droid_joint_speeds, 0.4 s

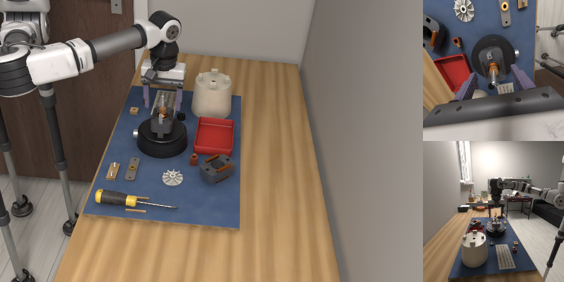R joints 58 98 -81 119 -78 95 -47, 654 15 147, 0 -1 -100, -94 -33 1, 74. Torso joints 601. Base. Camera 1122 -900 827, -26 75 -61, 92 38 8

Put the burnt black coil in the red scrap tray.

[0.00, -0.11, -0.19, 0.05, -0.19, -0.12, 0.02, 0.32, 0.000, 0.000, 0.000, 0.000]
